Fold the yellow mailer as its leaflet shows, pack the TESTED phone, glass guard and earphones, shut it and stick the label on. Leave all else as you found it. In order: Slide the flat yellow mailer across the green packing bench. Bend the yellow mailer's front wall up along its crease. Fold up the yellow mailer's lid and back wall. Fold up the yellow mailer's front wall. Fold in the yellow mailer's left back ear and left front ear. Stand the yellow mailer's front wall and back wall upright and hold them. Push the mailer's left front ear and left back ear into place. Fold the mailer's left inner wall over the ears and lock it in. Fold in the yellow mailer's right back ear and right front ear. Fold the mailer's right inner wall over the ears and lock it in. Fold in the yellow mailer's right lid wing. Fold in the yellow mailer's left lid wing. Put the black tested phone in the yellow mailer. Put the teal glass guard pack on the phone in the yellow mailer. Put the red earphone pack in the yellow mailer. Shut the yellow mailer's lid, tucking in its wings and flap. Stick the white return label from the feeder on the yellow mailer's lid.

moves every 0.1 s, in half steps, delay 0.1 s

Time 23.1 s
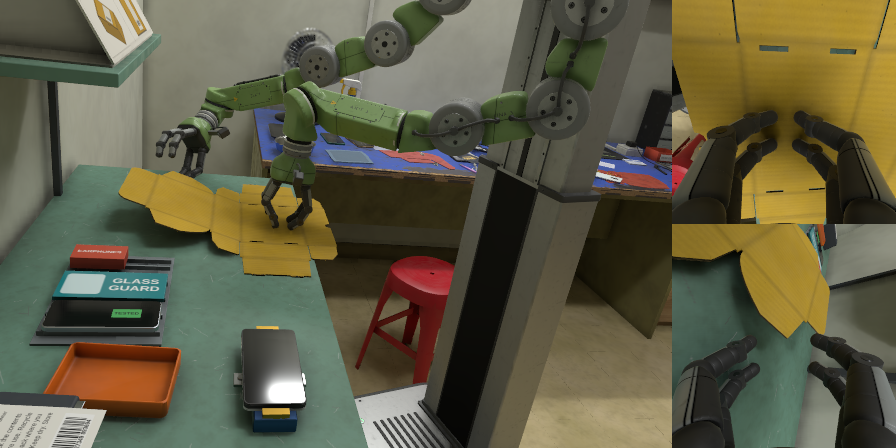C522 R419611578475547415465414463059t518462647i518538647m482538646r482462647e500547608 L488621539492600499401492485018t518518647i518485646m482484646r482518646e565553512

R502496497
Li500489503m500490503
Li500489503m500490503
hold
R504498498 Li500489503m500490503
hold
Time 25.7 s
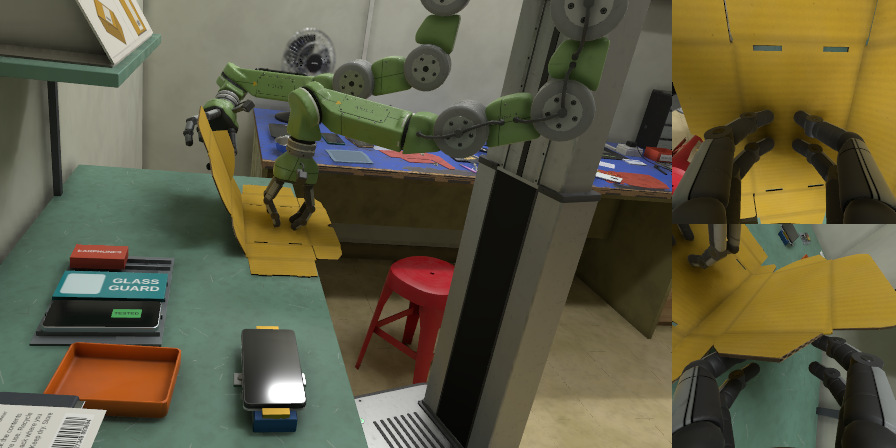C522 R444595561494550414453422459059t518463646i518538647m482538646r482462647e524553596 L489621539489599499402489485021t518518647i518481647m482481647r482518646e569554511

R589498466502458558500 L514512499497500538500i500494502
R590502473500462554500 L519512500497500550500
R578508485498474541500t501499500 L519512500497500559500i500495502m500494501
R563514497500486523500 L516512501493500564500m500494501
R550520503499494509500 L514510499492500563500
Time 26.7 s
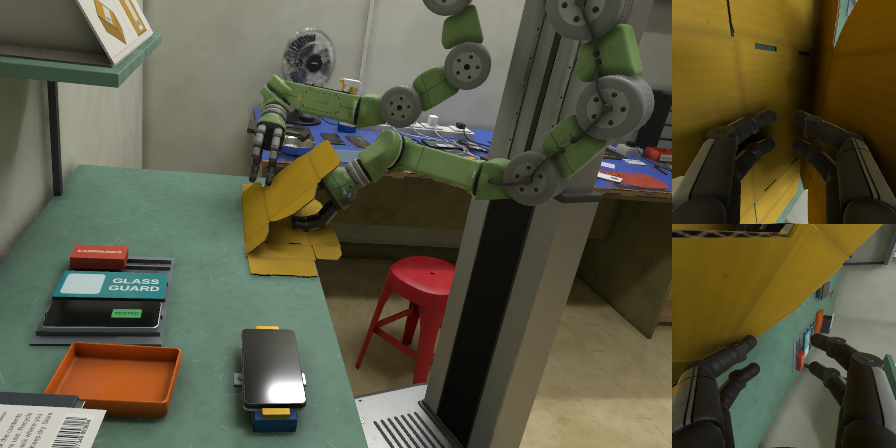C522 R473599556498550413509414450059t518463647i518538647m482538646r482462647e548561590 L493618540424564492437423489018t518518647i518484647m482482647r482518646e601568498

Rt501499500 Li500491502m500494501
R503508499 L497516498500500504500
R513516501 L497516498499500506500i500490502
R515518502t501498500 L497516498499500506500
R512516500t501496500 Lt500502499
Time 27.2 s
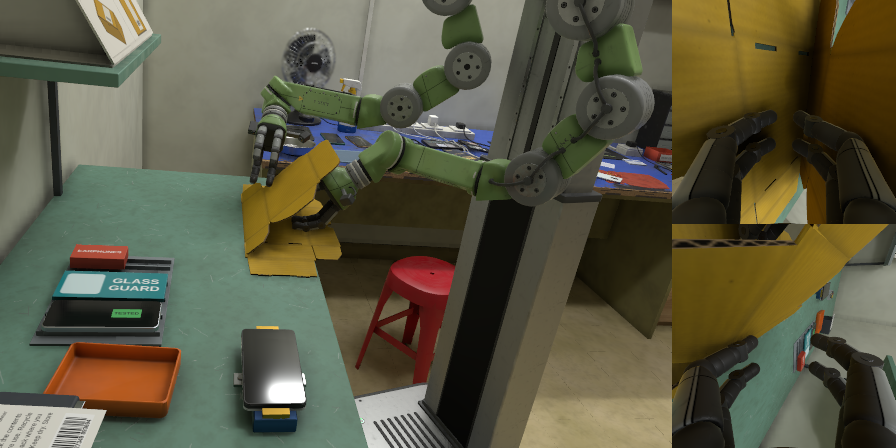C522 R474600556497549413509414451057t518465647i518538647m482538646r482462647e549561590 L493618540423563492438422489016t518516647i518485647m482483647r482518646e601568498

R496502495t502494500 Li500488501
R472482492t502493500 L495514497t500504500i500487502
R447472491t502493500 Li500486502m500491501
R431472490 Lm500492501
R427486493499506490500 Lt500499500i500486502
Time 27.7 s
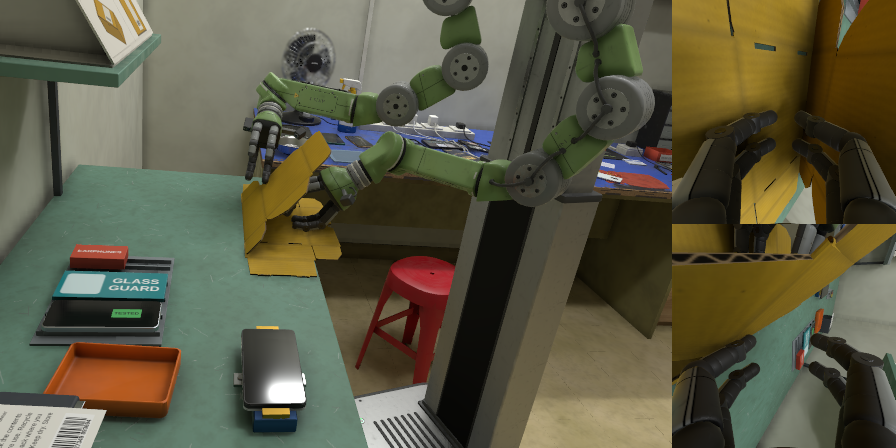C522 R469597555498550413508414450061t519461646i518538647m482538646r482462647e544560591 L493618540422563492438422489019t518519646i518484646m482483647r482518646e601568498

R425500496499514478500
R426514506499524467500t499500501
R431524516498534461500 Li500487503
R441530531496540460500t499501501
R447530547495540462500t499503500 Li500486503
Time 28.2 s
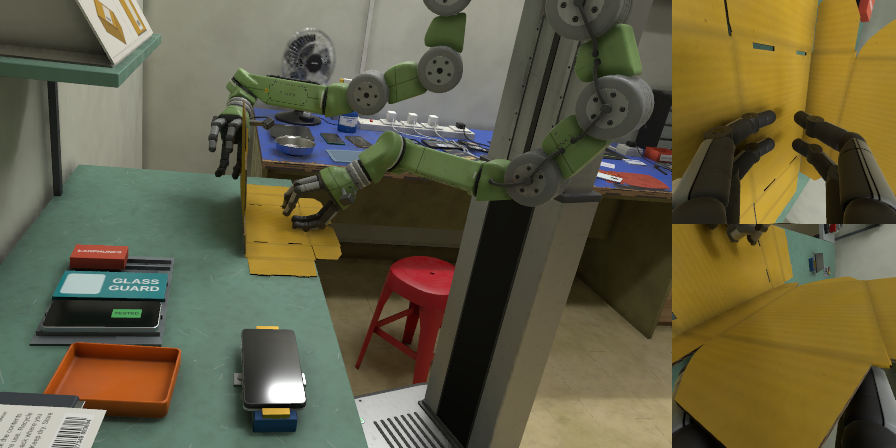C522 R449598556495549413477414454063t519459647i518538647m482538646r482462647e525556595 L493618540423563492438422489019t518518646i518483646m482482646r482518646e601568498

R460520560505522477500
R479508572520490503500 Lm500494502
R491498575527464521500
R496496575531456526500
R501496574534456525500 Li500486503
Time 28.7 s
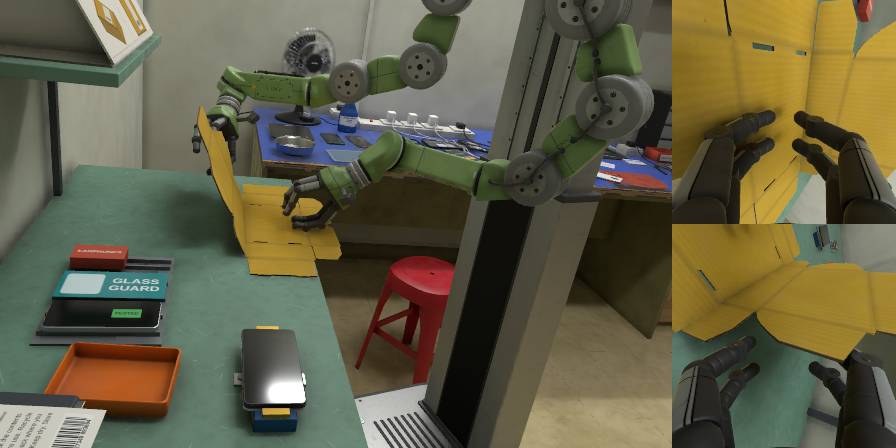C522 R442602574499559419476421443060t518462647i518538647m482538646r482462647e514550602 L493618540423563492438422490020t518518646i518482646m482481647r482518646e601568498

R506496574536458525500
R518494570542464524500 Lm500495501
R537494565548474521500
R557494556555486518500 Li500487503
R568492549558496517500 Lm500496501
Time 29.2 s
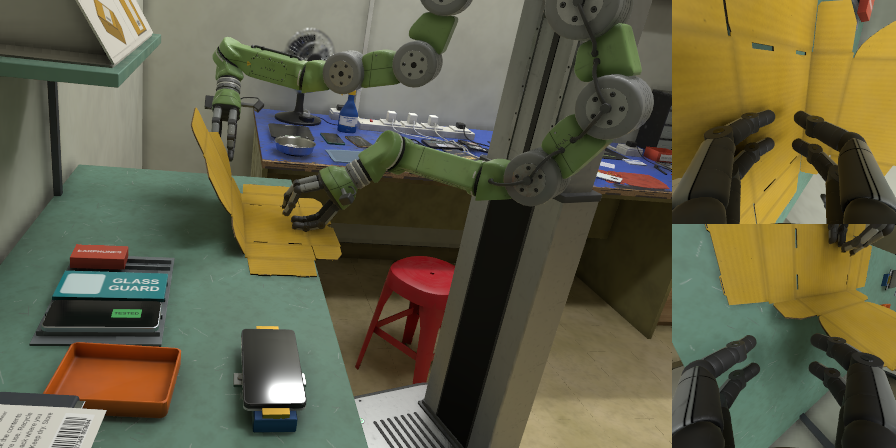C522 R448601594505585448513448415060t518462647i518538647m482538646r482462647e520550601 L493618540423563491438422490020t518518646i518482647m482481647r482518646e601568498

R558492536545502511500
R529496518523502505500
hold
Lm500496500
hold
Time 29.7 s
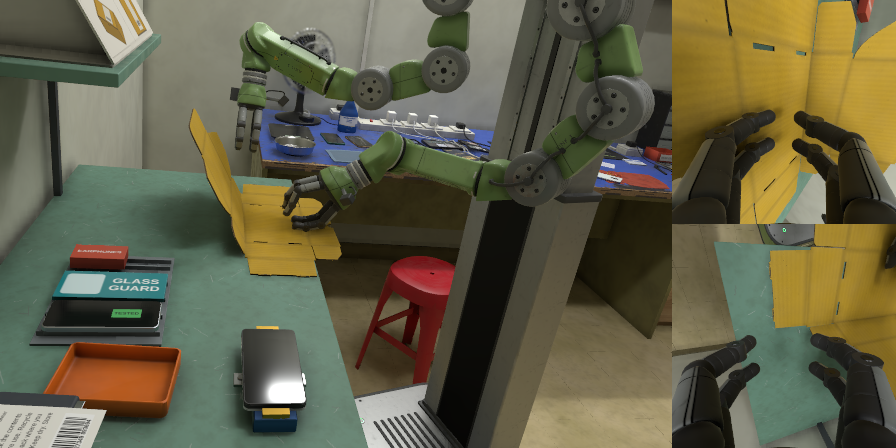C522 R458600601498596472515473405060t518462647i518538647m482538646r482462647e531554596 L493618540422563491438422490020t518518646i518482647m482482647r482518646e601568498

hold
Li500487502
R497502498
hold
hold
hold
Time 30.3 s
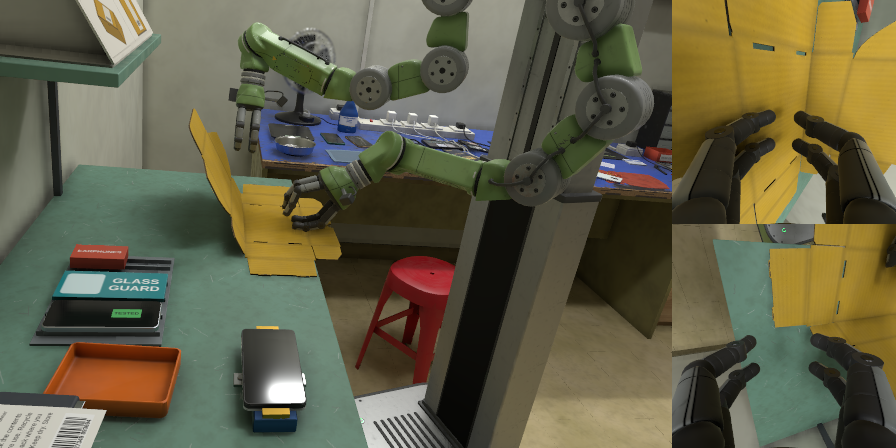C522 R457600601498596472515473405060t518462647i518538647m482538646r482462647e530554596 L493618540423563491438422490020t518518646i518483647m482482646r482518646e601568498

R537506483510500504500t500495500i500506500m500506500r500494500
R571512464519500507500t500489500i500511500m500511500r500489500 Li500486502
R582514447524498508500t500484500i500516500m500516500r500484500 Lm500495502
R570514435522498506500t500482500i500518500m500518500r500482500
R544518421517498503500t500482500i500519500m500519500r500481500
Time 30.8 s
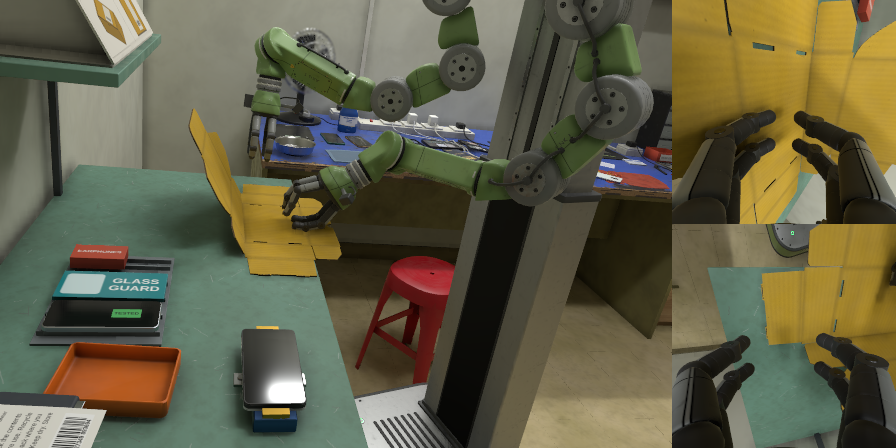C522 R469602595494598483517484403079t518452647i518547647m482547647r482453647e545559590 L493618540423563491438422490019t518518646i518483647m482482646r482518646e601568498

R520520411510500499500t500485500i500519499m500519500r500481500
R505522404506500499500t500486500i500516499m500516500r500485500
R499524406507500497500t500490499
R494534411508500495500
R487548422510500492500t500499500r500499500 Li500485502
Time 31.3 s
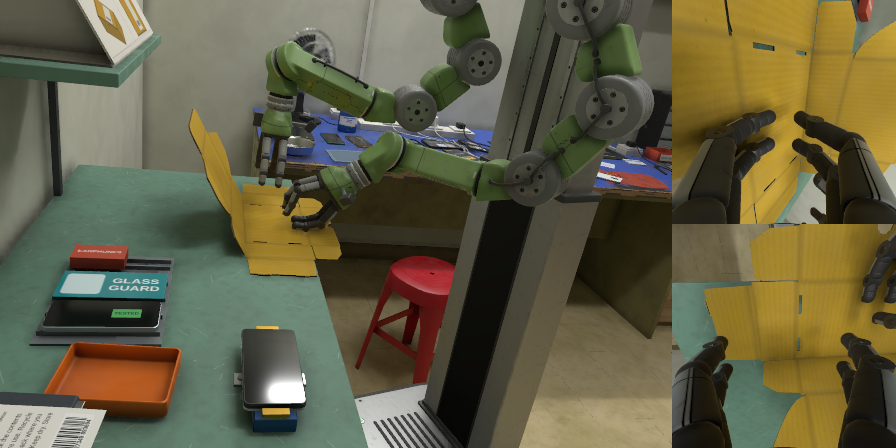C522 R475607572493600495517496402126t518427647i518573646m482574647r482427647e553561586 L493618540422562491438422490019t518518646i518483647m482482647r482518646e601568498

R485558444510500492500 Lm500496500
R486558466506500494500
R492554486502500497500
R498544496
R499526502 Lm500496501
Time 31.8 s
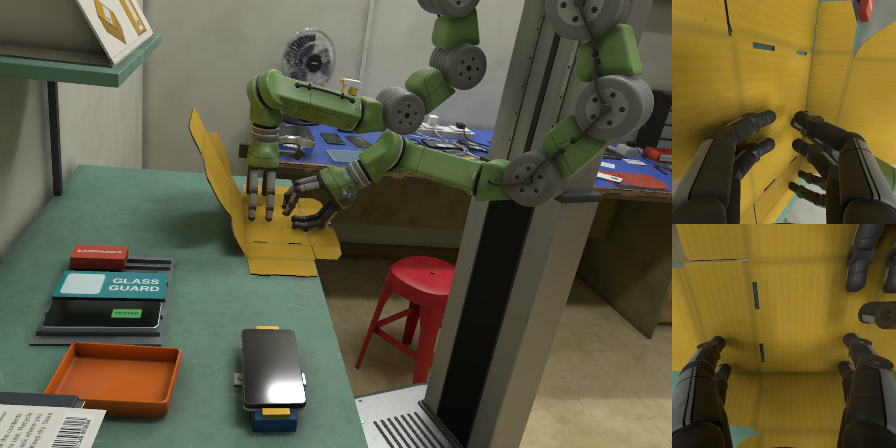C522 R472622558499600502517502402126t518426647i518575646m482575646r482426647e545563582 L493618540422563491438422489019t518518646i518483647m482482646r482518646e601568498

R502522501
Ri500498501m500499500 Li500484502
Rt501500500
Rm500499500r500501500 L503514495t500503500i500480502m500492501r500504500
Ri500498501 L523496486t500507500i500475501m500487501r500508500
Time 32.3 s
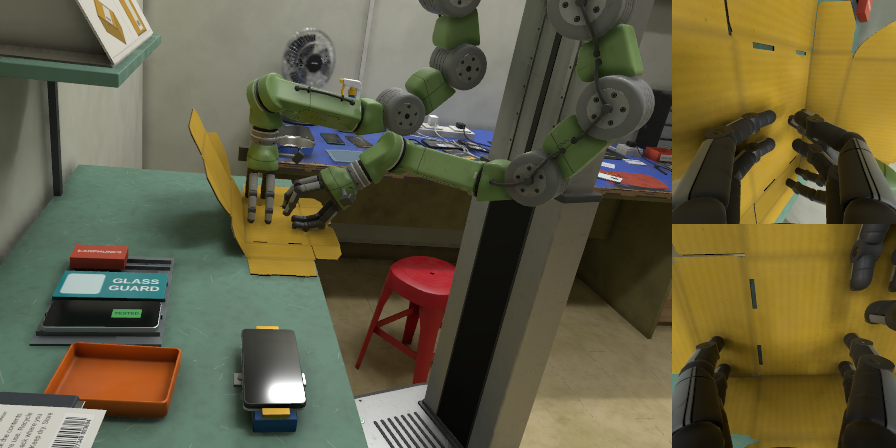C522 R472622558499600500518500402126t518425647i518575646m482575646r482425647e545563582 L493618540422562491439422490019t518518646i518483646m482482646r482518646e601568498

Rt500501500m500498501 L549478474501500498500i500473501m500485501
Ri500497501m500498501r500502500 L568478474503500492500i500476500m500490500
L574488480504498486500i500487499m500500499r500502500
L577498486505498480500i500496499m500505499
Ri500497502r500502501 L575508490506498478500i500504500
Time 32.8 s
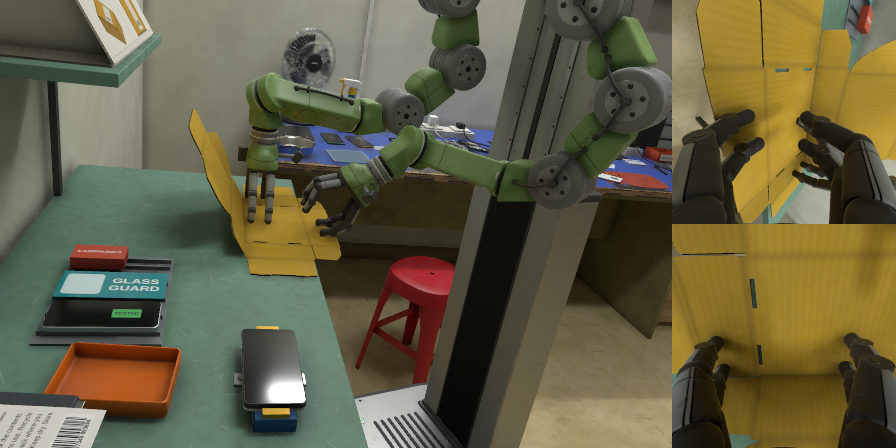C522 R472622558499600500518500402126t519425646i518575646m482575646r482425646e545563582 L506614536426566492434425488051t518525646i518458647m482469647r482526646e610566490

Rm500498501 L558530494504500482500i500513500
Rt500502501i500496502 L529548495503500488500i500516500
Rr500503502 L486548492i500513500
L452530489
Rt500503501m500498501 L459508491499500497500
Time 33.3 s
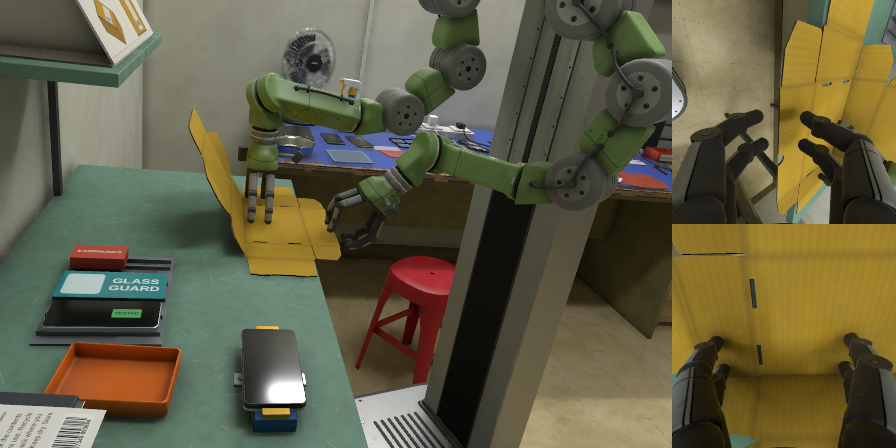C522 R472622558499600500518500402126t519425646i518575646m482574646r482425646e545563582 L517622534435576494425435485038t518525646i518471647m482474646r482526646e615564487

Ri500496502 L480488497i500502500
Rt499503501 L496470500
Ri500495502m500497501r500503501 L497458498
L483448497
L468442494m500503499
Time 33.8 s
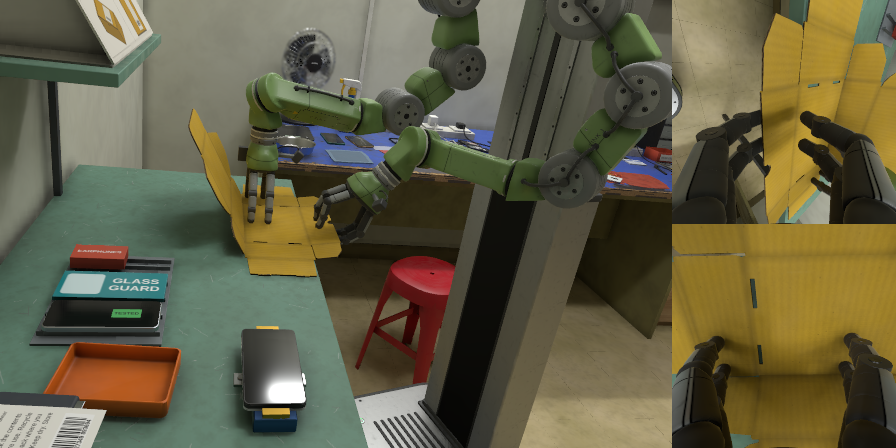C522 R472622558499600500518500402126t518426646i518575646m482574646r482426647e545563582 L512617532436576494425436486036t518525646i518473647m482471647r482526646e612564490

Ri500494502r500503501 L453444492i500503499m500505499
L441456492m500507499
Rr500504501 L433476491i500506498m500508498
L431494490i500507498m500509498
Rm500497502 L441508492i500507498m500509498
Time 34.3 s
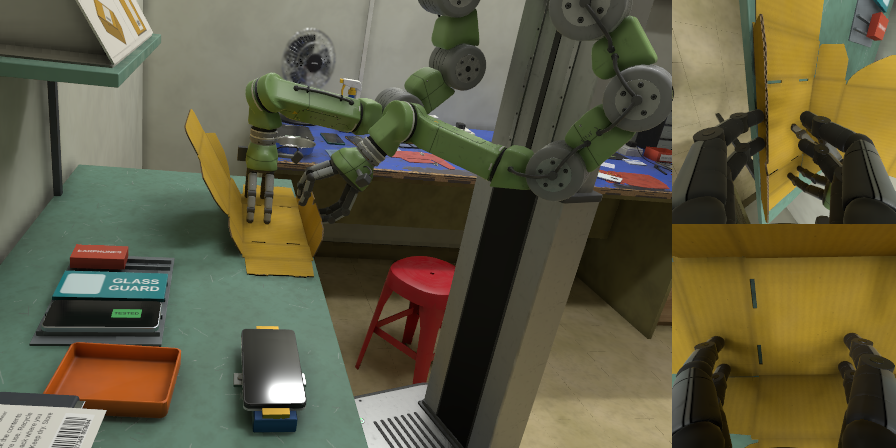C522 R472622558499600500516500401126t518426646i518575646m482574646r482426646e545563582 L499607530436577494424436486038t518525646i518471647m482472647r482526646e604563496

Rt500503502i500493503r500504502 L453514492i500507499
L466518493i500507499
L477520495i500507499m500503500
L485514498i500507499m500497501
Ri500493503 Lm500496501
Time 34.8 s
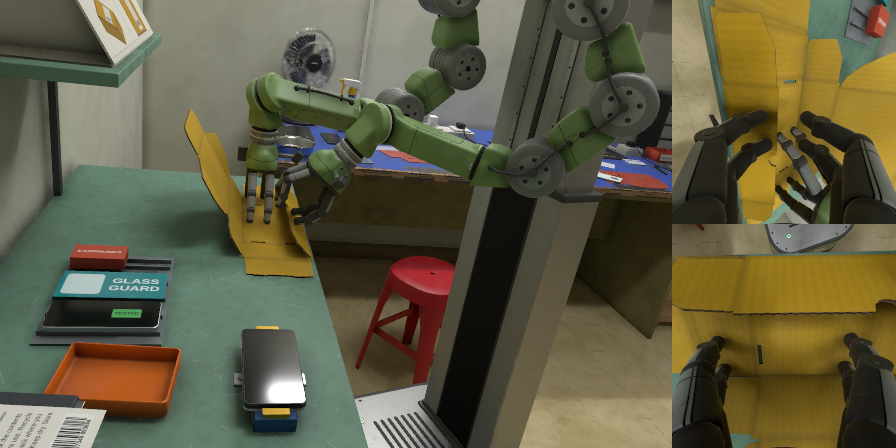C522 R472622558499600500516500401126t518426647i518575646m482574647r482426647e545563582 L491610529436577494424436486035t518525646i518474646m482479645r482526646e599564499

Li500506500m500496501
hold
Ri500492503
Rt500503500 L494506499
L494504499501500498500t500504500i500502500m500496500r500503500
L496500495505502489500t500509500i500495501m500491500r500509500
Rm500496501 L498494492506504478500t500514500i500487501m500486500r500514500
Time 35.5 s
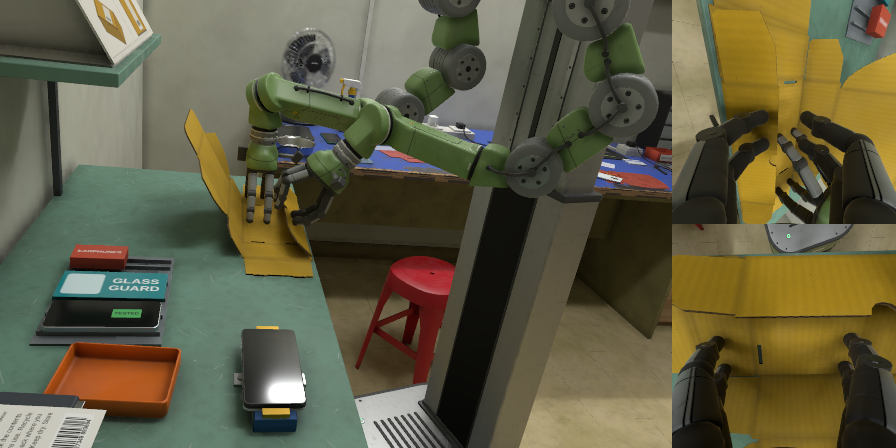C522 R472622558499600500516500401126t519426646i518575647m482574647r482426647e545563582 L491610529438578494423438485036t518527646i518475646m482474647r482527646e598564499

Rm500496500 L503488488509504470500t500517500i500478500m500482500r500517500
L504482486510504469500t500518500i500470499m500481500r500519500
Ri500491503 L504476482512506470500t500518500i500467497m500480500r500519500
L505474477512506470500t500518500i500467495m500480500r500519500e460482504
Rt499503502m500497502 L502470473513504471500t500515501i500480499m500478499r500519500
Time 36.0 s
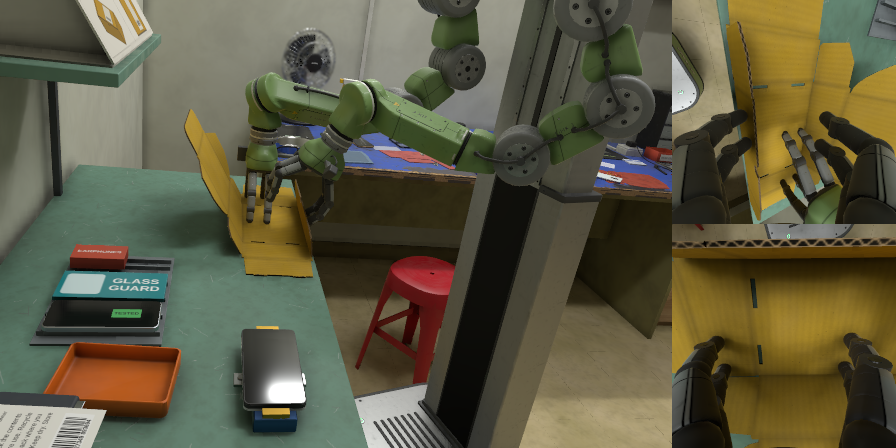C522 R472622558499600500517500401126t519426646i518575646m482574646r482426647e545563582 L492606526457590503411458484088t518550646i518446646m482450647r482549647e591559501

L503472469516504470500t500518500i500489501m500475497r500519500
L503480457518504471500t500517498i500493500m500479495r500519497
Ri500490503 L500490446519504477500t500518494i500490496m500485493r500518493
L498504438520504482500t500518490i500486491m500488491r500518489
Rt499504501r500504501 L499516433520504487500t500520486i500482488m500485489r500519487
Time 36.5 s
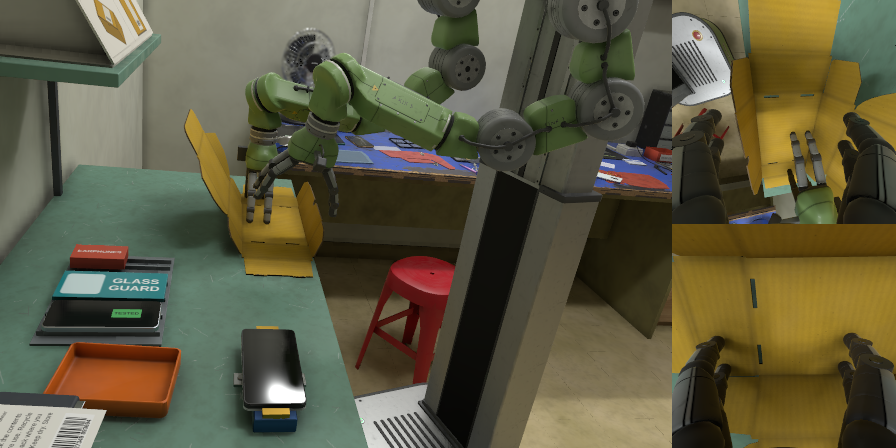C522 R472622558499600500516500401126t518426647i518575646m482574646r482426647e545563582 L494600515482596520403485484126t518579644i518419643m482417642r482580643e580553498

L498522431518502490500t500520485i500481487m500482488r500520487
L497524432518502490500t500513490
L496528434520502491500
L496532439519502493500t500501498i500497498
Ri500490504 L492544453515502495500
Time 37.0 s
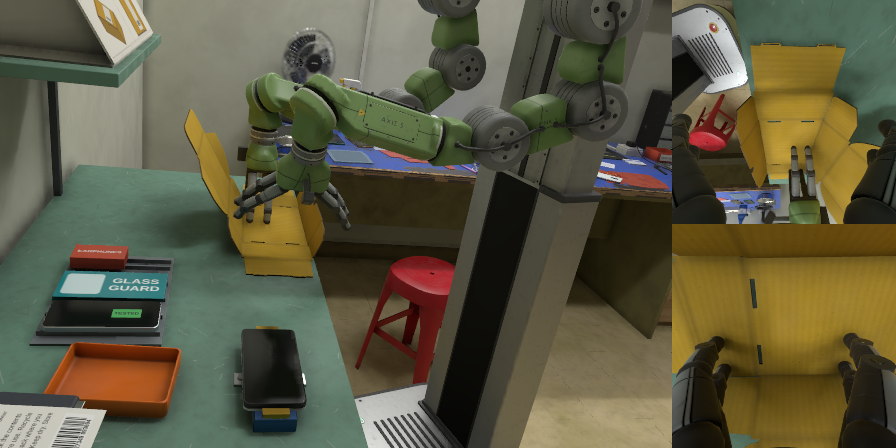C522 R472622558499600500516500401126t518426646i518575646m482574646r482426646e545563582 L494605499491593537401496484126t518601628i518400630m482399629r482602629e574552491

L486556470513500498500
L483566482512500500500
Ri500489504 L483562489508500503500
L489540495
Rm500497502
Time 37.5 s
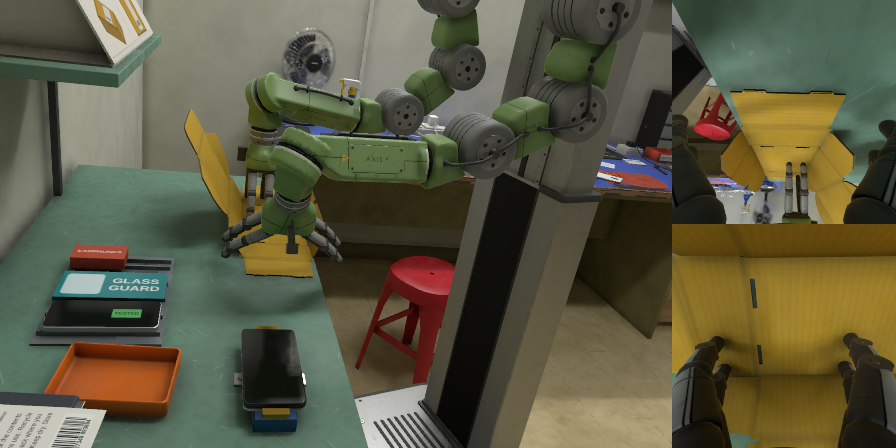C522 R472622558499600500516500401126t518426646i518575646m482574646r482426646e545563582 L490620491493587548401500486126t518601627i518398629m482398629r482602629e566556485

Rt500504502
hold
L499500502
Rm500497501r500503502
L496502502501500498500
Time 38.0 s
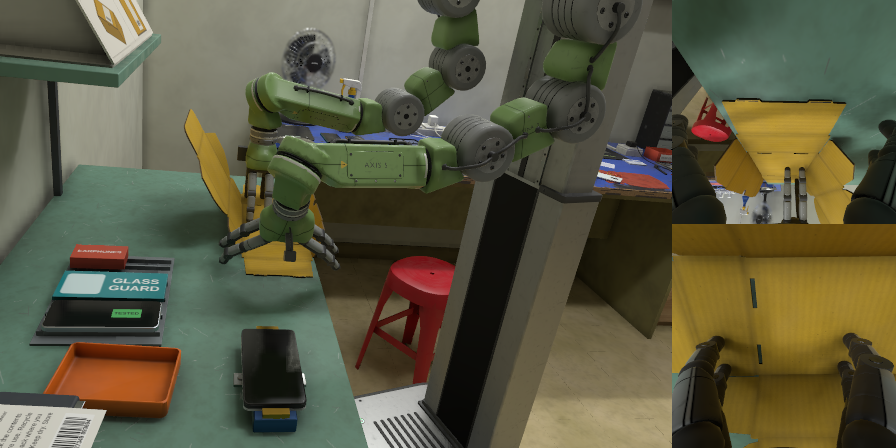C522 R472622558499600500517500401126t519426647i518574646m482574647r482426646e545563582 L490621491492587548401499485126t518601627i518398629m482398629r482602629e567556485

Rt499505502
L496502502
hold
hold
Ri500489504
Rm500498500r500503501 L498502511
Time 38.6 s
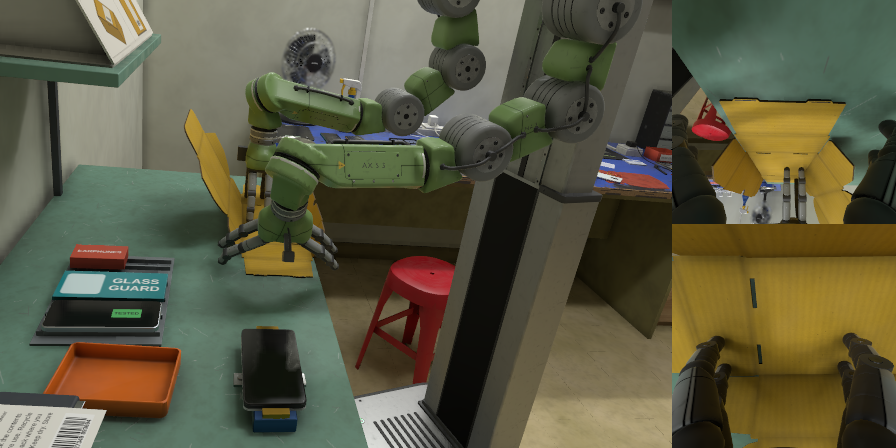C522 R472622558499600500517500401126t518426647i518574647m482574647r482426647e545563582 L490621491493587548401500485126t518601627i518398629m482398629r482602629e566556485

Rt499505501 L494504532
L492498544
L493482542
Rm500498501 L493476531
Rr500503500 L498486515
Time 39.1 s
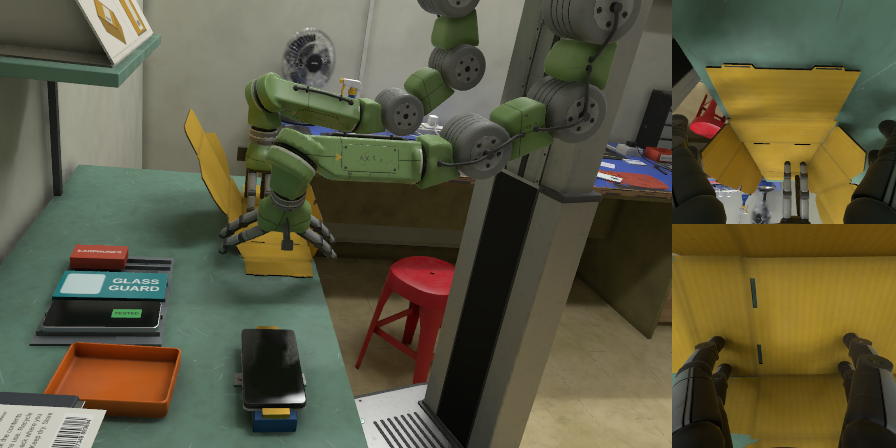C522 R472622558499600500517500401126t518426646i518574646m482574646r482426647e545563582 L488619500493587548401500485126t518601627i518398629m482398629r482602629e567555488

L498496503
hold
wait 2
Ri500488504
Rt500504502r500502502 L498500499
Rm500498502
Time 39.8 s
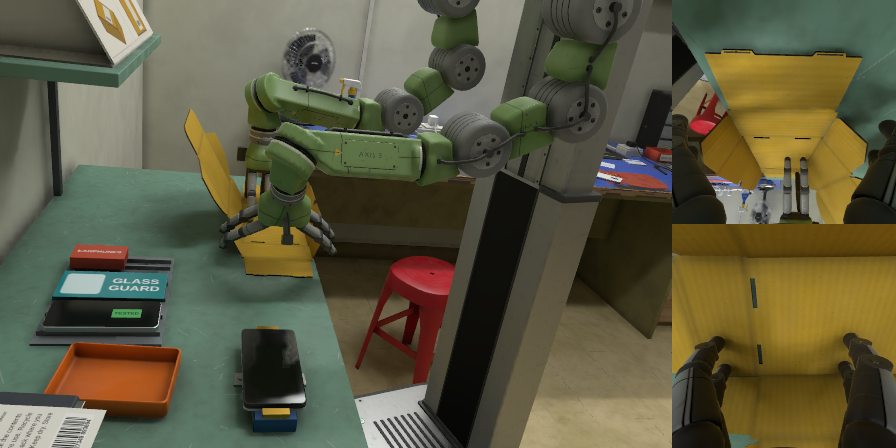C522 R472622558499600500517500401126t518426646i518574646m482574646r482426646e545563582 L488618501493587548401500485126t518601627i518398629m482398629r482602629e567555489

hold
hold
Rm500498501 Lt500495506i500505505m500506505r500495505
Lt500485513i500514511m500514511r500485511
Lt500473519i500519513m500519513r500481513
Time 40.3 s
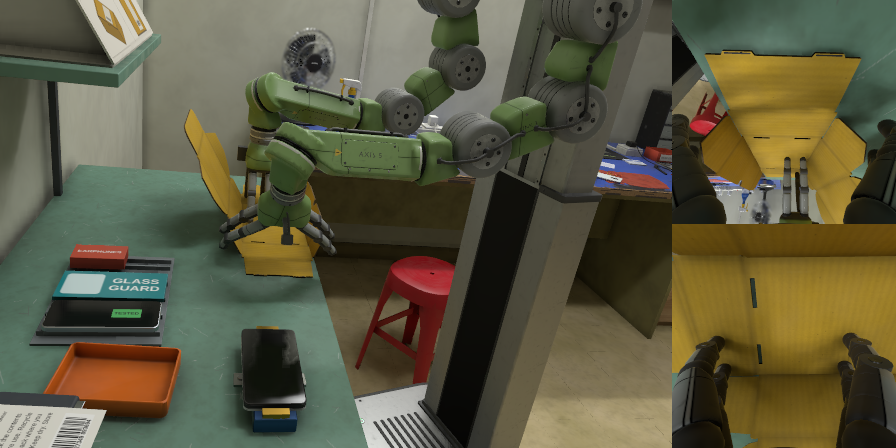C522 R472622558499600500517500401126t519426647i518574647m482574647r482426647e545563582 L488618501493587548401500485126t518596633i518402632m482402632r482599632e567555488

Rm500498500 Lt500483511i500518511m500519512r500481512
Li500514507m500520510r500480511
Li500511505m500520509r500480510
Li500510503m500521508r500479509
Lt500498500i500508502m500521506r500479507
